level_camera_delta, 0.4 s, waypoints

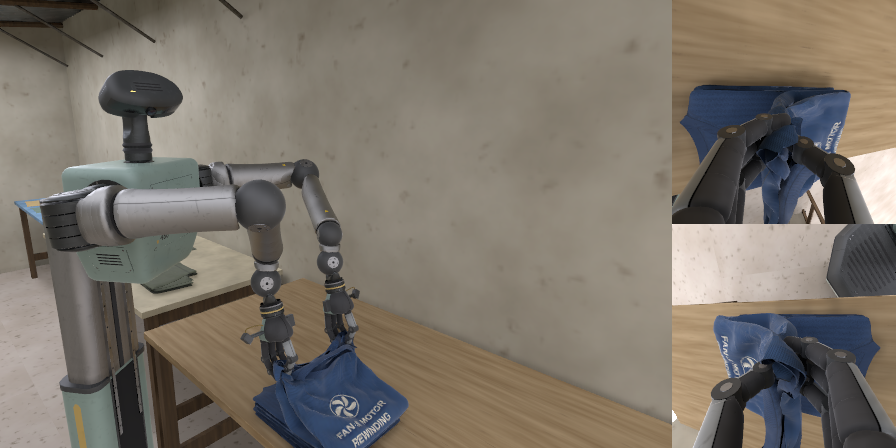R -125 623 941, 21 96 -20, -69 29 66, 6, tips 0 -9 143, 23 8 145, 0 15 147, -23 5 144. L 34 623 1095, 21 95 -22, 68 -30 -67, 6, tips 0 7 143, 23 -2 143, 0 -17 148, -23 -9 146. Base. Camera 804, 0 24 97, 100 -1 0

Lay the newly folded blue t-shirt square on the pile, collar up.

R464554533501501501494t500514492i500494498m500487495r500497499 L464552531501499501494t500485492i500501500m500515495r500508497 B500500500
